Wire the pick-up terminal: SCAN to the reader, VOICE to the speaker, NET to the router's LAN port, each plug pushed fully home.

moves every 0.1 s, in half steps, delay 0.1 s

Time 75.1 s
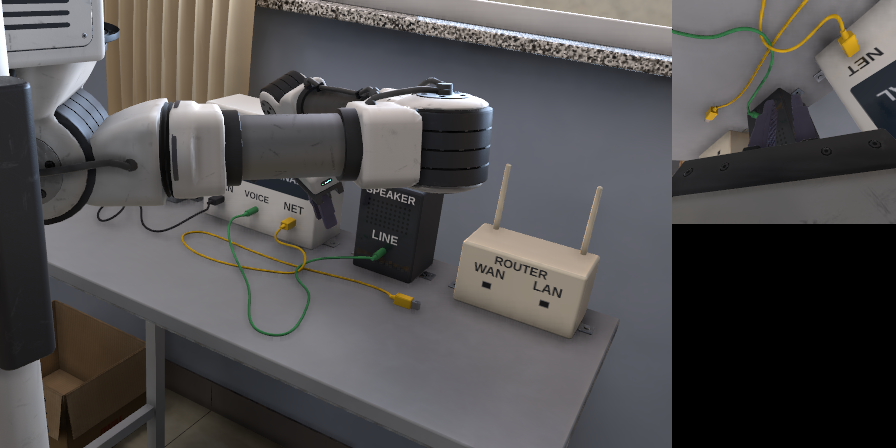C523 R508609509531589533456482588020e529544410

R545500464509538505500e507506462
R543500465511538504500e505502463
R543502465510536502500
R545504464510536502500
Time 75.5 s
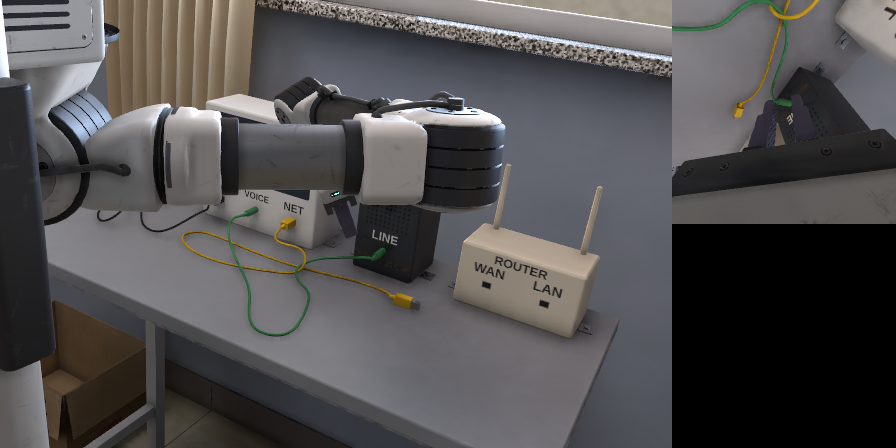C523 R516609502537588530481475595020e530546402

R544506466510536502500
R543510465509538500500
R541512465509538500500e503512474
R542516467511536499500
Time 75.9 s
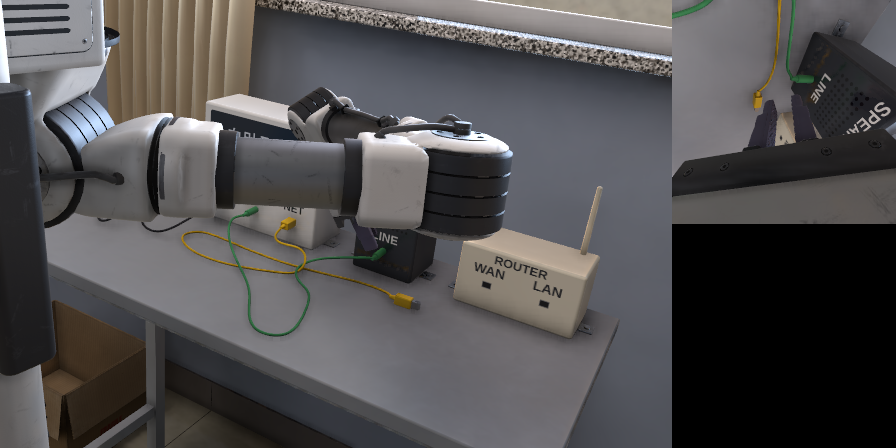C523 R525611494543587525507469595020e530549395

R543518469511536499500
R539524469510536498500
R537528470510538498500e499522487
R530532475509534496500
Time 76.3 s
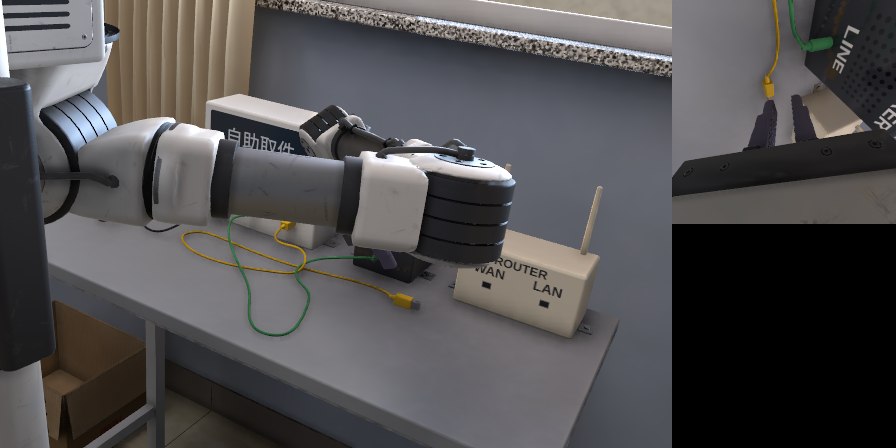C523 R533615488550584520530462588020e530554391

R522534481507532497500
R513530490505522497500
R506522495504512498500
R502512499
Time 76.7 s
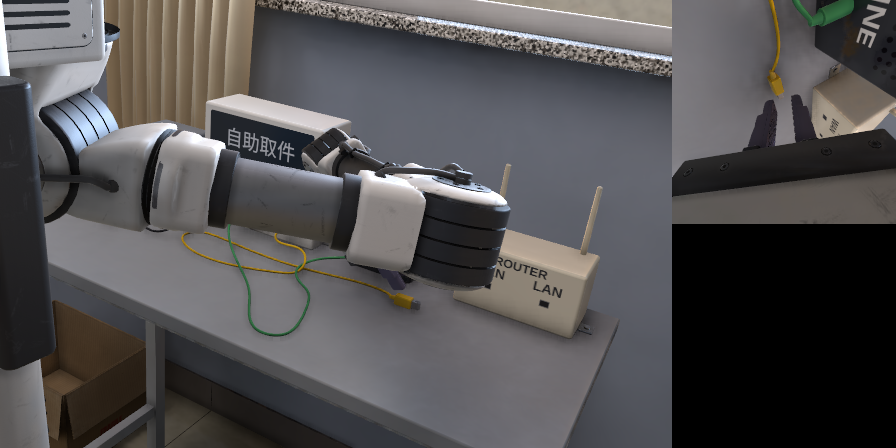C523 R536621485554583514543458580020e530559391

R500506500
R500502500500500500500
hold
hold
hold
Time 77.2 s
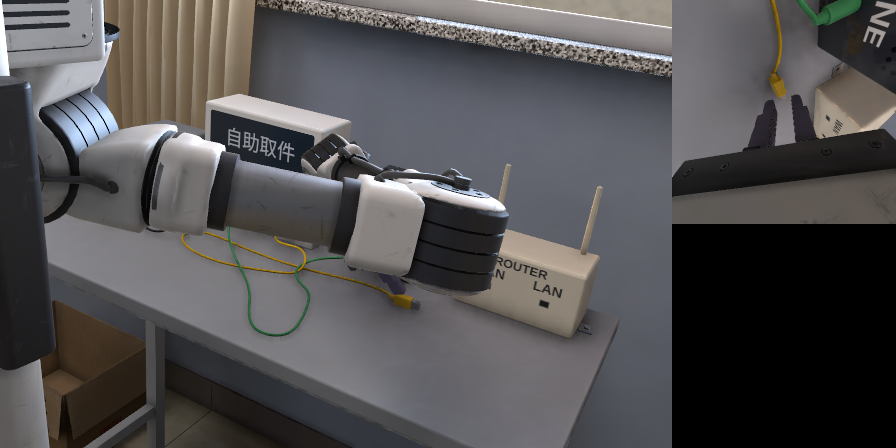C523 R536622485554583514543458580020e530560391

R498514501
R498528501e499510503
R500532500e499510503
R502522499
R501516502
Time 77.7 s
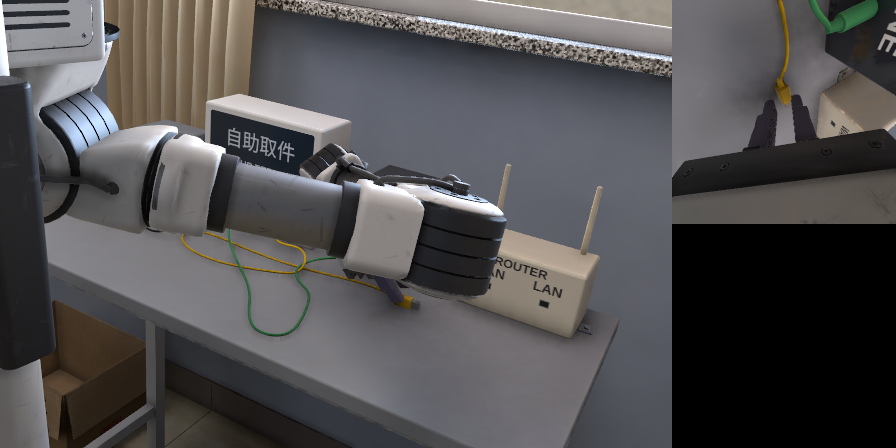C523 R536627485554583514543458580020e530562392

R502512504
R503508507
R505508511
R506510513
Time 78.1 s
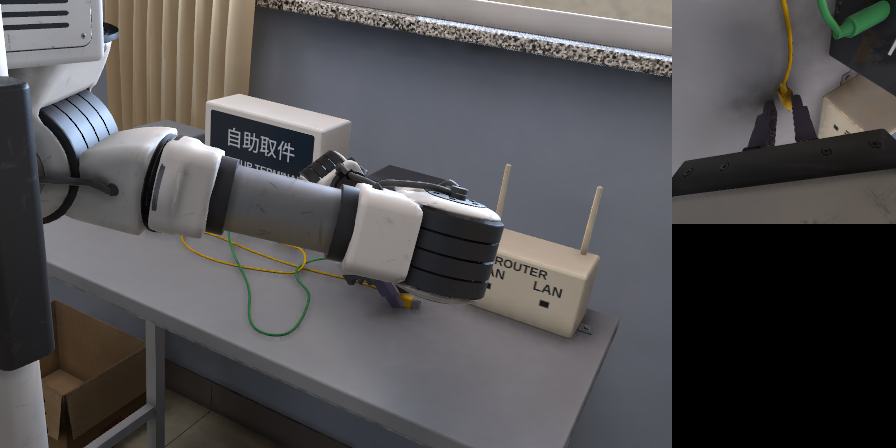C523 R537628486555582515543457579020e529563393

R505512511
R503512505
R501510502498500501494
hold
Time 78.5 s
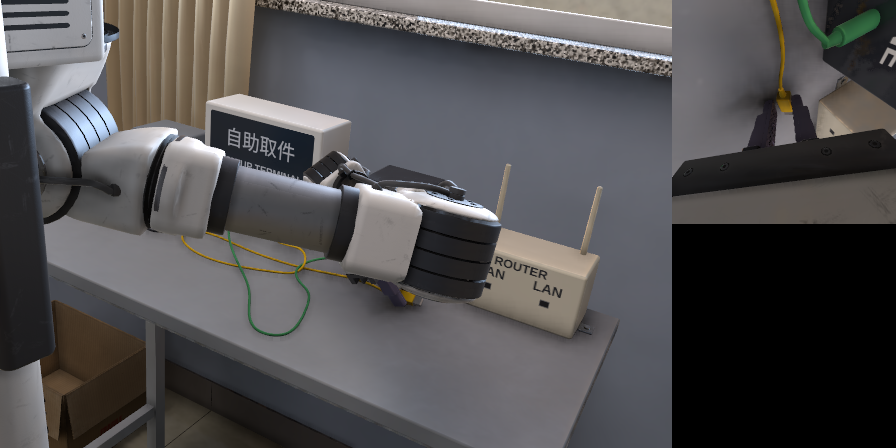C523 R538629488555582515543457579020e529563394

hold
hold
hold
hold
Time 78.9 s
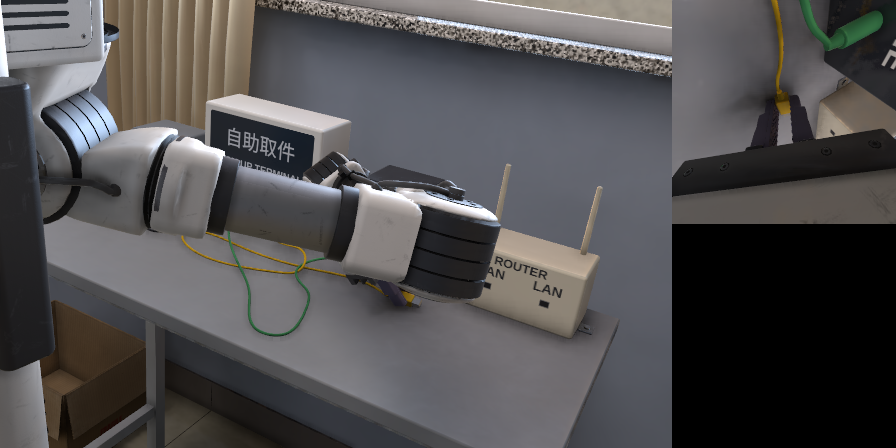C523 R538629488555582514543458580016e529563394

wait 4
R501506502486500509500
R501508502470500516500e500484544
R501510502463500519500e499480555
R501512502463500519500e496484559
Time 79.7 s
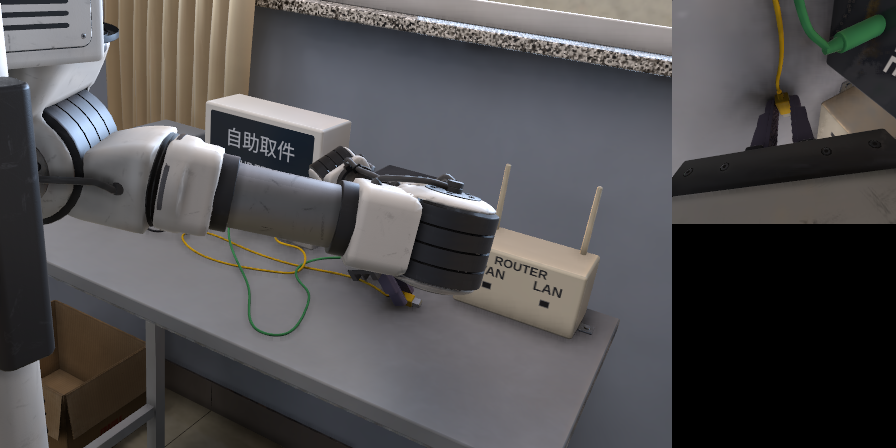C523 R538630488549587504546471584016e529561402

R501514502463500519500e493492561
R500512500465500519492e491494557
R500506500477500513492
R500500500490500507492
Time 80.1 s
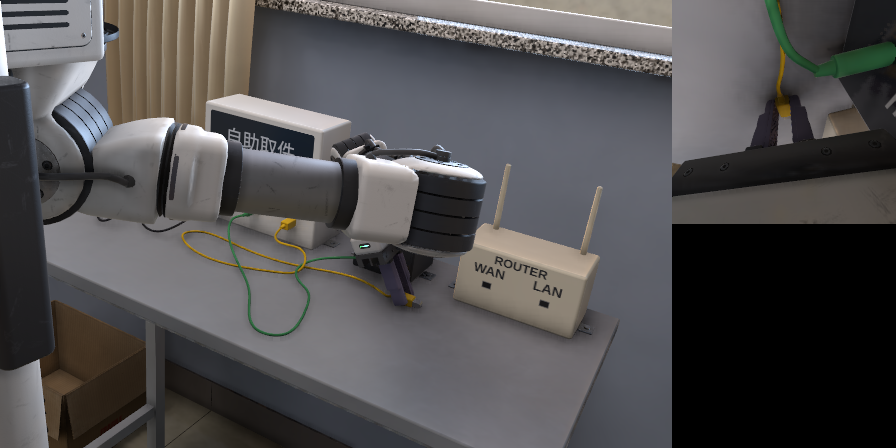C523 R538631488537591482548498588016e528559412

R502494499
R501484497500498500500
R503472497500492500500
R506460495500484500500
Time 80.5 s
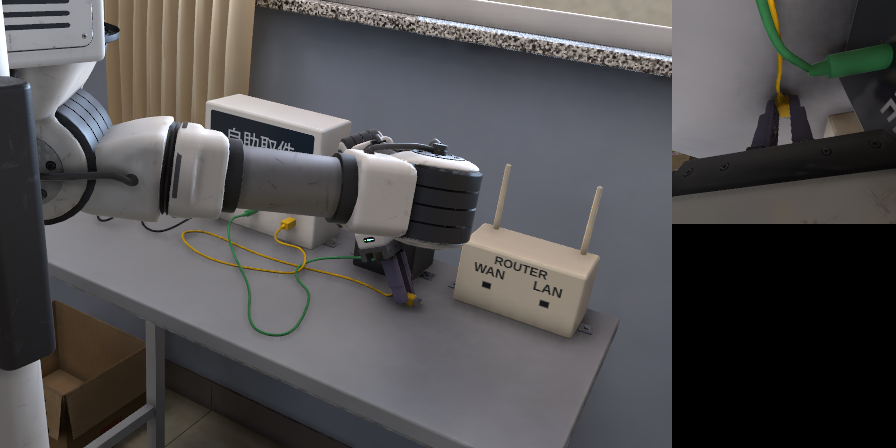C523 R538629488536591481547500588015e528558412

R514456491499474498500
R518456487499466498500
R524462480499462498500e509462447
R528466478500460500500e508466441
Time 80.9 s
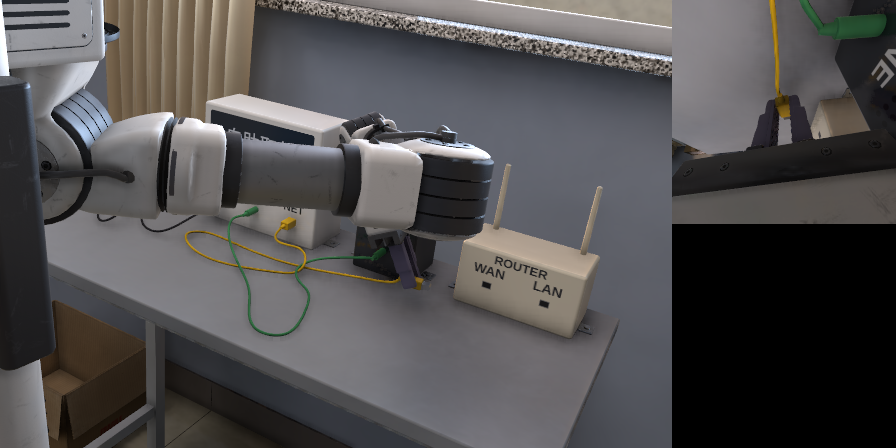C523 R541620486540591488529500596015e530551404

R530472475500460500500e505472438
R532476474500460500500e502476437
R536482472501462497500
R538486472501462497500
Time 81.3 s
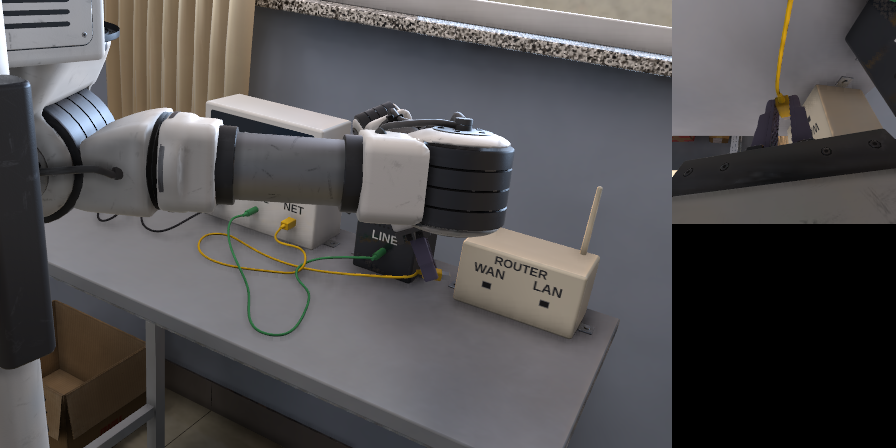C523 R547615481542591500501499600015e530546391

R538488472499460498500
R538492472499460498500
R538496472502460499500e489490434
R539498471502462499500
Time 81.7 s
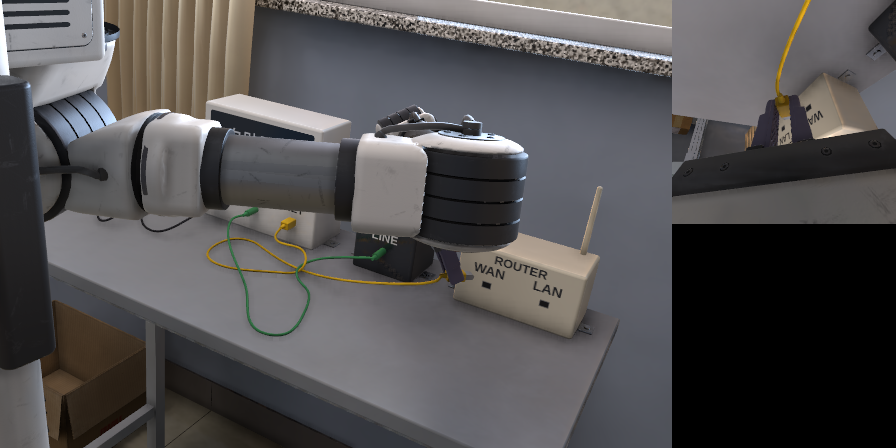C523 R555613475542590513473499596015e529545377

R540500473502462499500
R540504473499462498500
R539508475499460498500
R539510475502460499500
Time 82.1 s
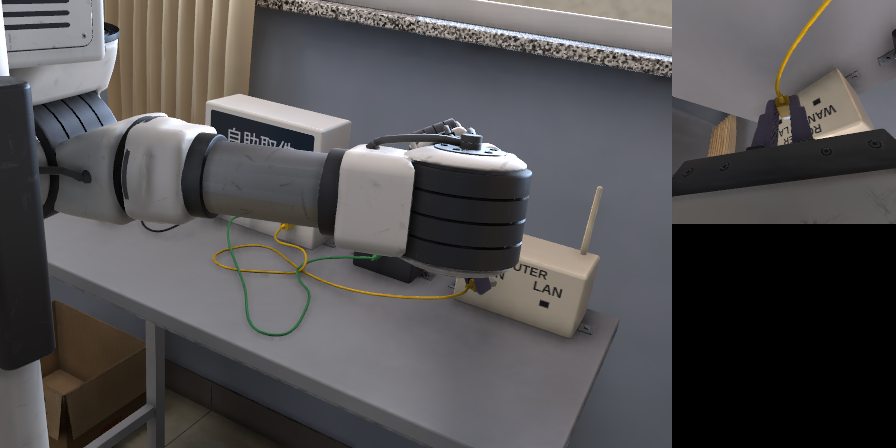C523 R563613469538589524448499586015e526545367

R540512477502460499500e489510466
R542514481502460499500
R540518486501460497500
R540524490502462499500
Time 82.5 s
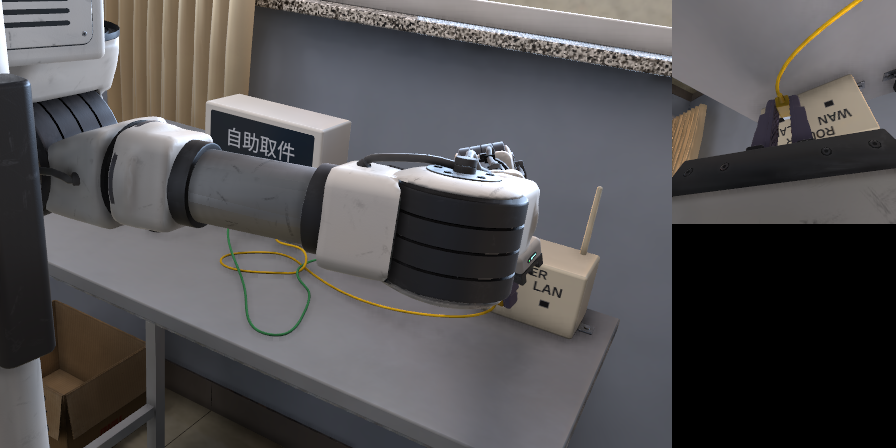C523 R571615465531588536426498568015e524548360

R533526500500468500500
R528524507500476500500
R515518509e504510514
R509510505499496498500e504500509
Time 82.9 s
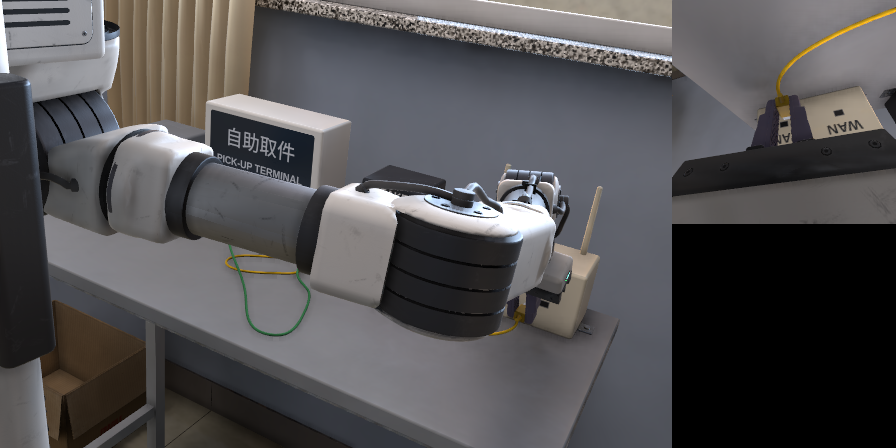C523 R578620465523588542414498551015e524553362

R502504504
R502504504
hold
hold
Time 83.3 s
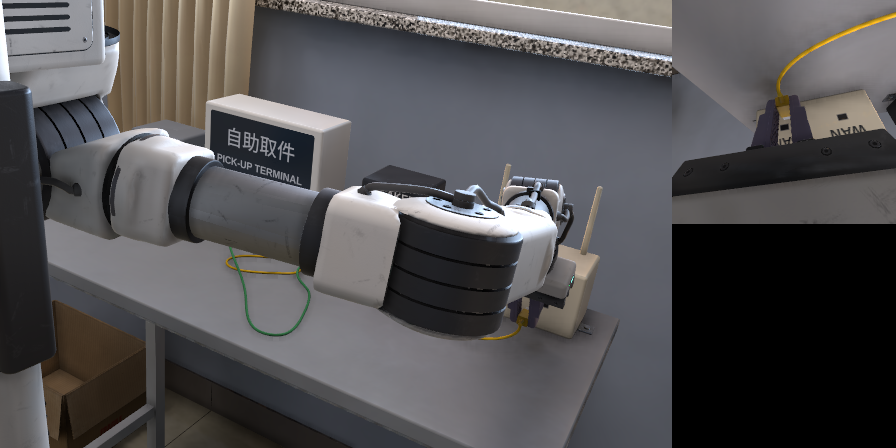C523 R579621466524588541414499551015e525553363

hold
R512500508
R526500514501500502500
R528500518
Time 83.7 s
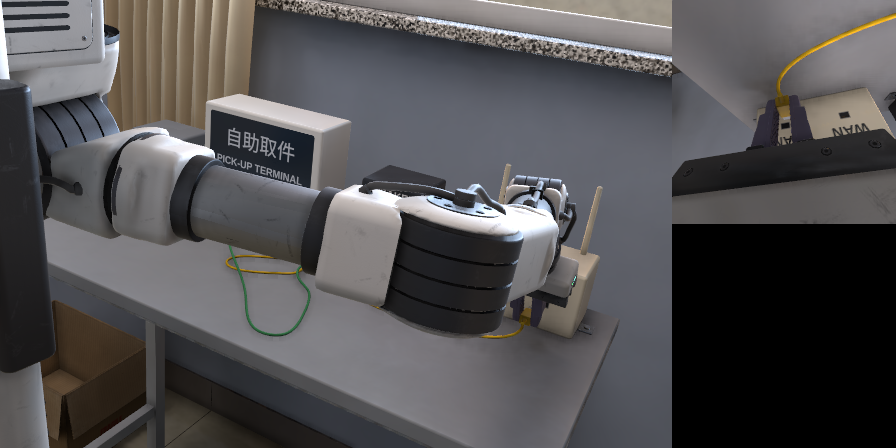C523 R581621467523588541414499551015e525553365

R522500514
R513500514
R510500511
R505500511
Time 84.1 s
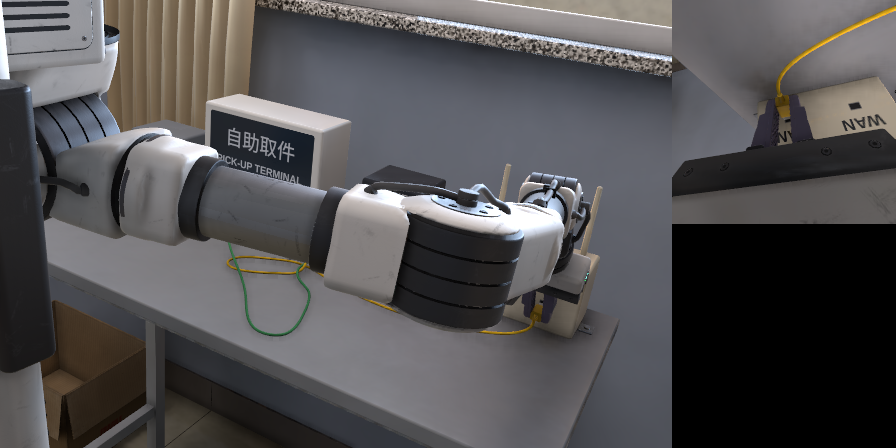C523 R584621470523588542414498551015e526555369

R503500507
R505500506
R505500506
R504500509
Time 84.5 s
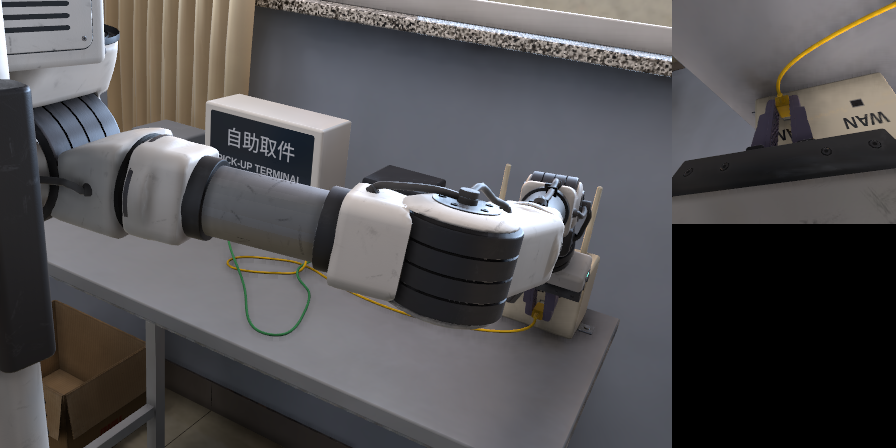C523 R585621471523588541414498551015e527555370

R507500510
Re502494508
hold
hold
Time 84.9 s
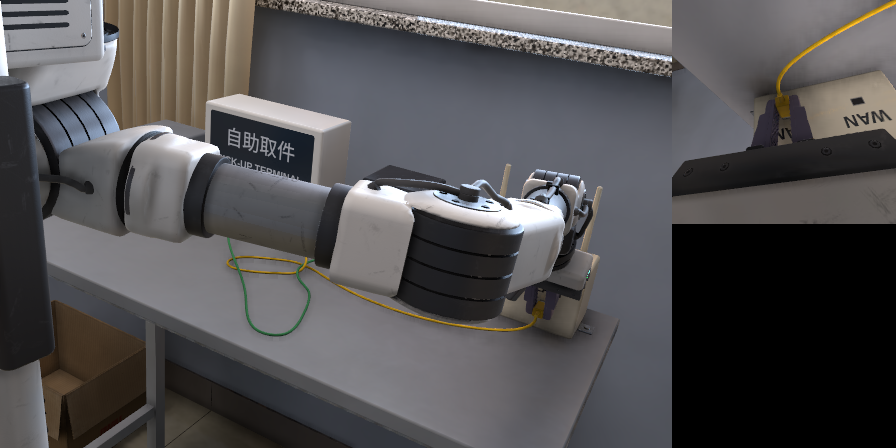C523 R586621472522588541414498551015e527554372

hold
R505500506
R508500512
R510500517
R512502521503500497500
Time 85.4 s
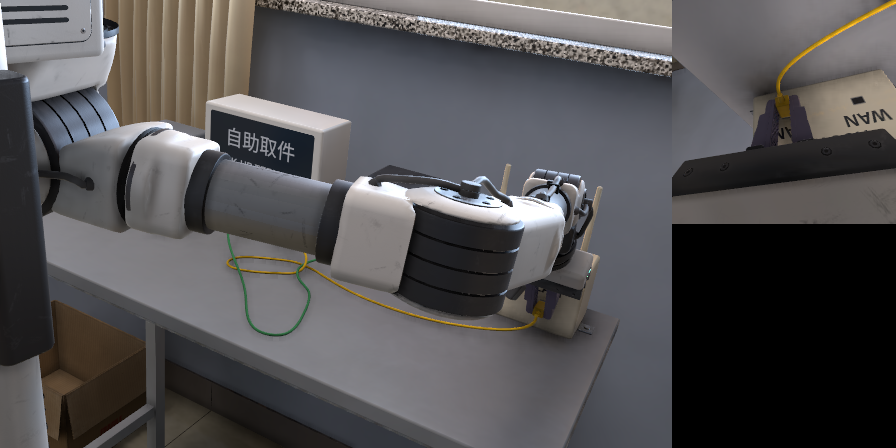C523 R586621473522589541414498551015e528554373

R513502523
R513502523
R511502519
hold
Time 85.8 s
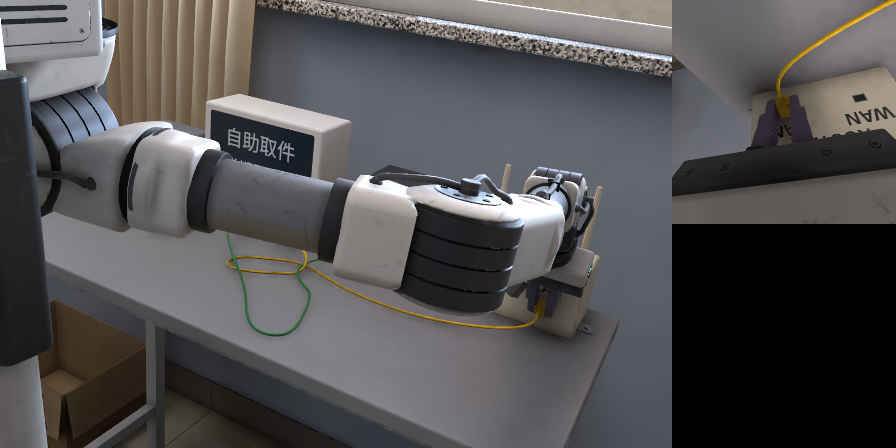C523 R587621474522589540414498551015e528555374

hold
R508502512
R503500505504502498500
R500500500
R499500498502500499500
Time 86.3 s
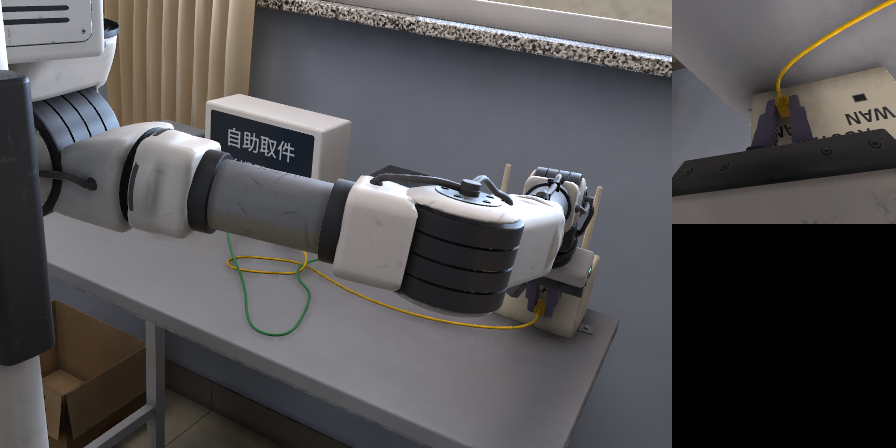C523 R587621474523588541414499551015e528555373

hold
R497500499
hold
hold
R499500498500500500510
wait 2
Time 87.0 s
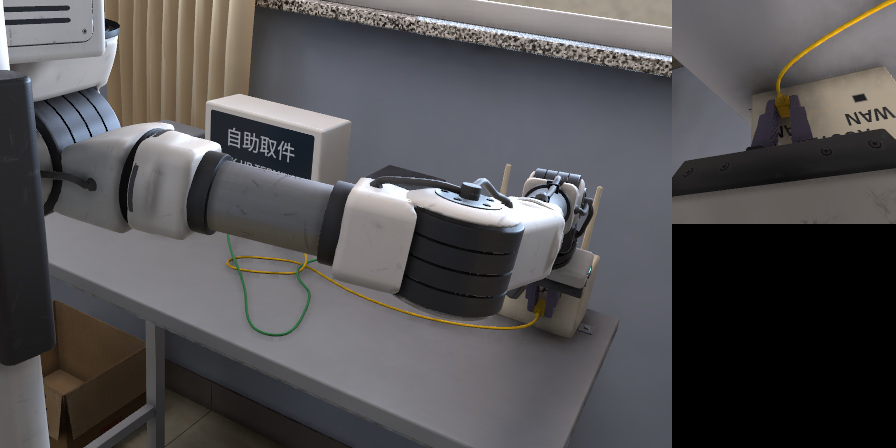C523 R587622474523588541414499551015e528555373

hold
hold
hold
R496492495
R493480490
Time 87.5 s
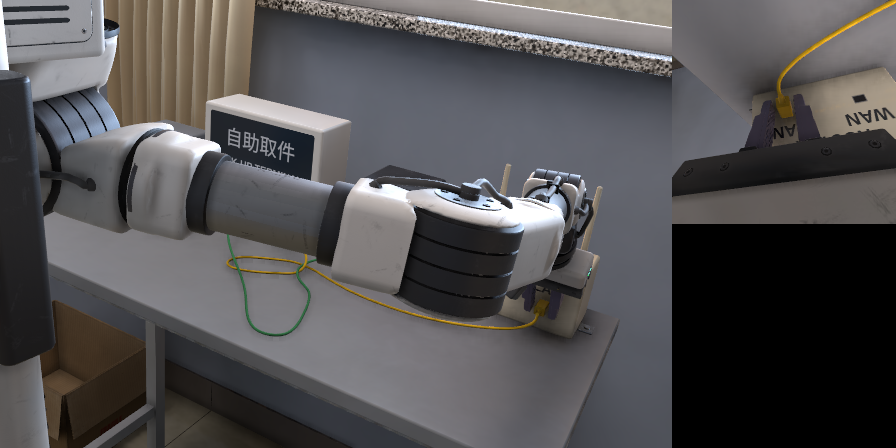C523 R586621473523588541414499551025e527555372

R487460477e496468471
R480438461
R470424445500500500540
R464414437500500500540
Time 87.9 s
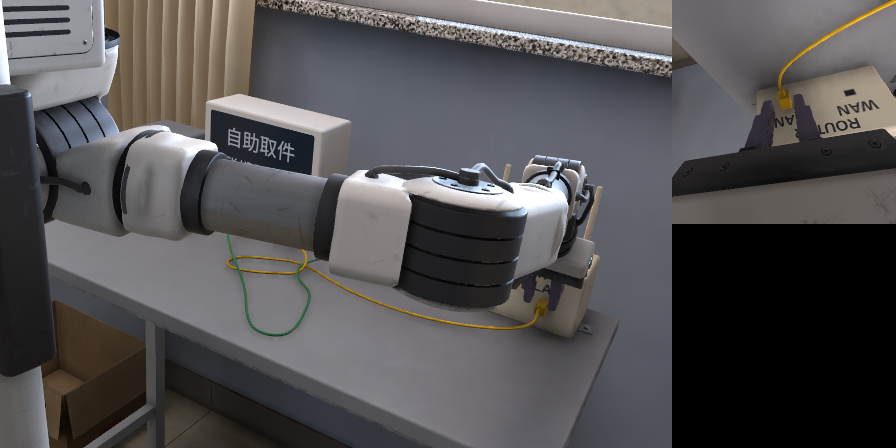C523 R583612468523588541414499551025e525547364

R464424435500500500540e471456432
R465434439498500501540e469458437
R473450451500500500534e473468451
R480470467
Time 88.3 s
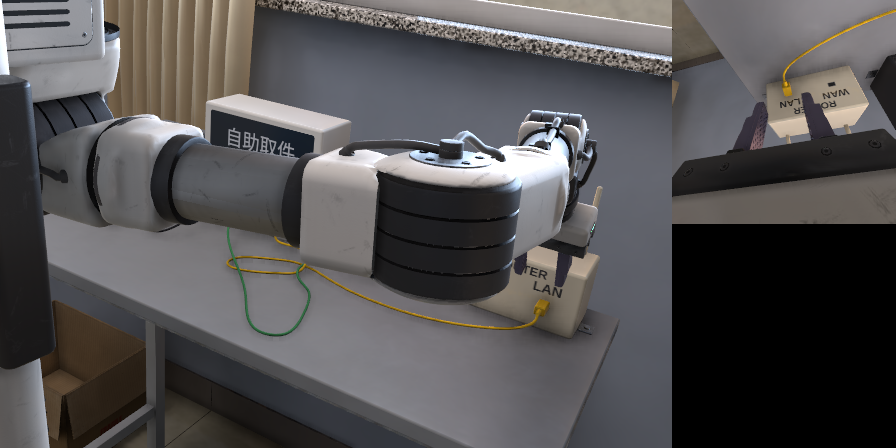C523 R576597455524588541414499551058e519539351

R492482482
hold
R499498498
hold
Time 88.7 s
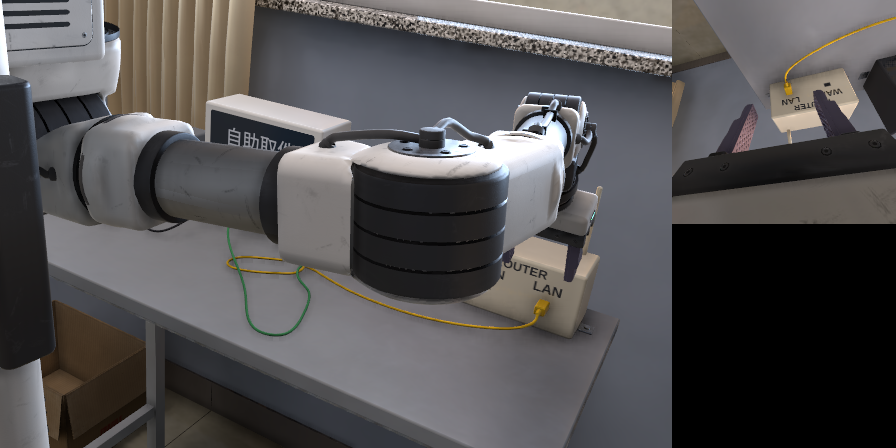C523 R574593452524588541414499551070e517538348

hold
hold
hold
hold
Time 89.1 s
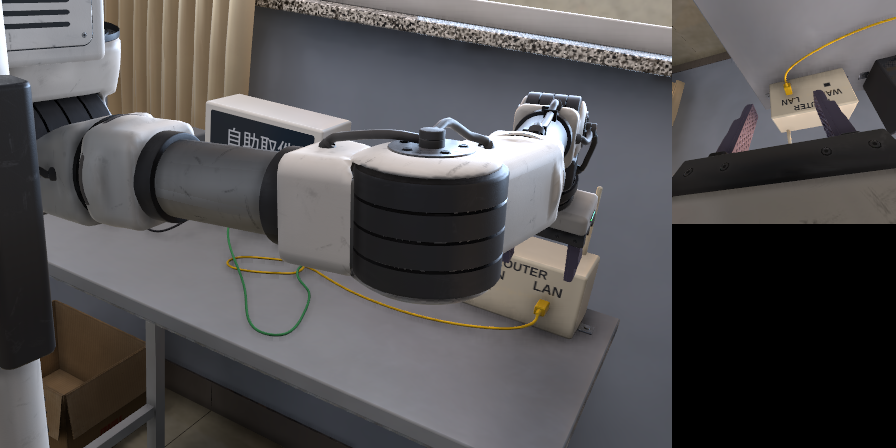C523 R574593452524588541414499551070e517538349

hold
hold
hold
hold
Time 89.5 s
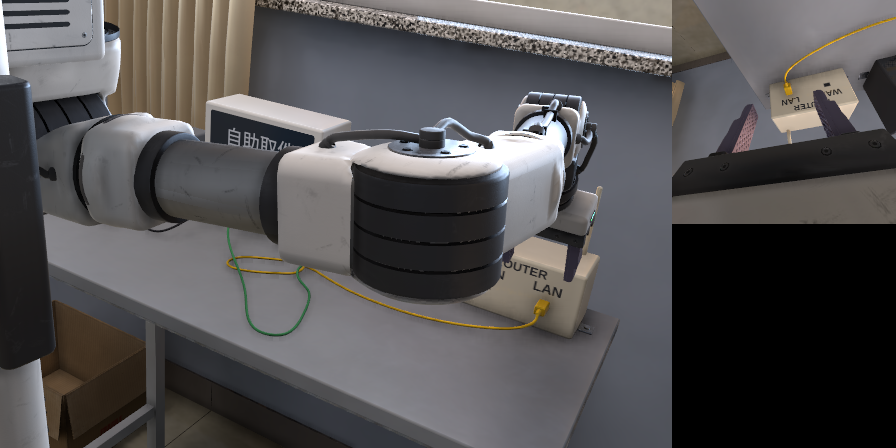C523 R574594452524588541414499551070e517538349

done
